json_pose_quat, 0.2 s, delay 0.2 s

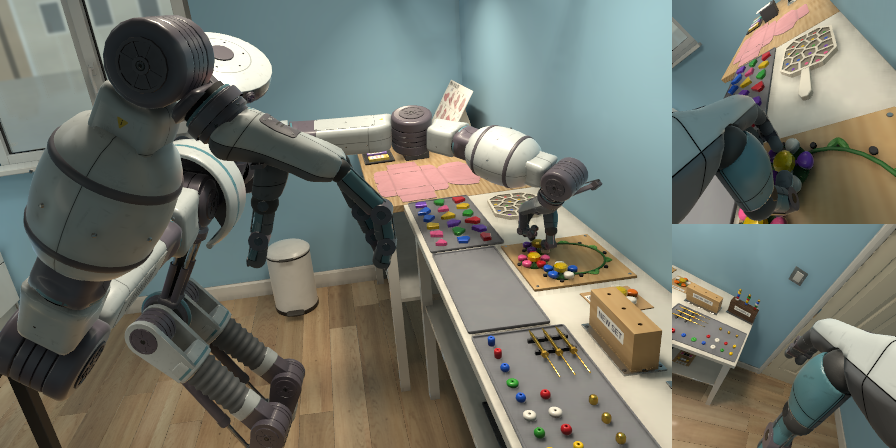R 475 -702 1300, 0 0 -100, 100 0 0, 119, tips 21 -14 152, 30 130 154, 6 130 155. L 868 157 876, 0 1 -100, 49 -87 -1, 17, tips 24 -32 133, 26 -84 135, 9 -55 92. Camera 610 -1231 1546, -19 91 -37, 98 15 -13
{"right": {"position": [0.475, -0.702, 1.300], "rotation": [0.001, 0.707, 0.707, 0.001], "gripper": 0.119, "thumb": [0.021, -0.014, 0.152], "index": [0.030, 0.130, 0.154], "middle": [0.006, 0.130, 0.155]}, "left": {"position": [0.868, 0.157, 0.876], "rotation": [0.003, -0.967, -0.255, 0.002], "gripper": 0.017, "thumb": [0.024, -0.032, 0.133], "index": [0.026, -0.084, 0.135], "middle": [0.009, -0.055, 0.092]}}

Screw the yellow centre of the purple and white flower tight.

{"right": {"position": [0.475, -0.703, 1.300]}, "left": {"position": [0.867, 0.158, 0.876], "rotation": [0.003, -0.967, -0.254, 0.002], "gripper": 0.012, "thumb": [0.024, -0.036, 0.133], "index": [0.026, -0.079, 0.136], "middle": [0.009, -0.055, 0.093]}}
